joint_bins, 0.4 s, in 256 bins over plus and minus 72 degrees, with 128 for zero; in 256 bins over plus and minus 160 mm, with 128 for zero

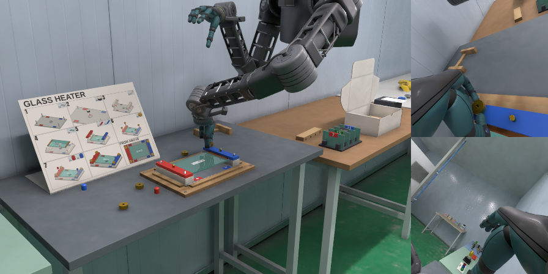R joints 10 6 -27 141 28 -64 -6, 419 42 449, 46 54 -70, 44 54 71, 96, tips 15 -12 123, 21 106 124, 4 106 125, -13 107 122. L joints 51 36 -86 89 95 -54 -71, 406 67 49, -1 2 -100, 36 93 1, 14, tips 17 -27 106, 18 -67 108, 6 -44 71, -10 -41 63. Torso joints 527. Base. Camera 746 1420 546, -22 -92 -31, -97 24 0

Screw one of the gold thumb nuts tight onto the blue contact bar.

128 128 128 128 128 128 128 255 128 128 128 128 128 128 128 128 128 128 128 128 106 139 145 150 68 148 217 36 128 128 128 128 128 128 128 128 128 128 129 128 127 128 128 128
